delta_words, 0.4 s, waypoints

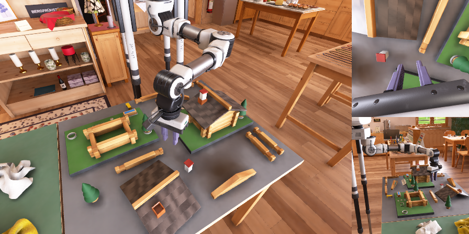R -20 467 397, 0 100 0, -88 0 48, 30. Base. Camera 1372, 0 67 74, 100 0 0

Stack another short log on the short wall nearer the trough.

R right 148 down 6 away 3 ccw 21 B500500500
